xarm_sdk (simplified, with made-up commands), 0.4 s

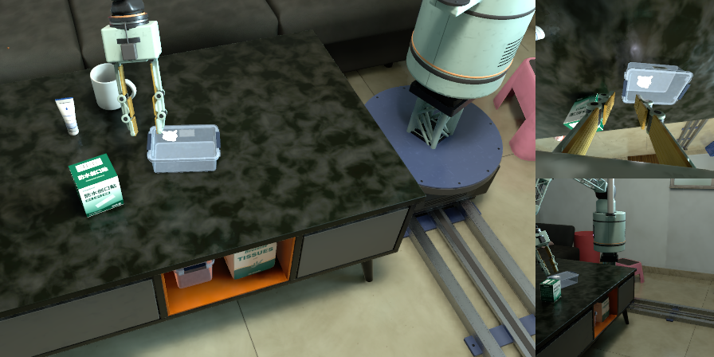R 334 881 119, -40 22 -89, -63 -77 10, 51. Base. Camera -583 1397 1117, 45 -47 -76, -68 -73 5
arm.set_servo_cartesian([333.5, 880.7, 119.0, 173.5, 26.6, -42.4])
arm.set_gripper_position(247)
base.move(0.0, 0.0, 0.0)

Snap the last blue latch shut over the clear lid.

arm.set_servo_cartesian([345.0, 874.8, 180.3, 173.1, 26.9, -42.7])
arm.set_gripper_position(435)
base.move(-0.1, -0.1, 0.0)
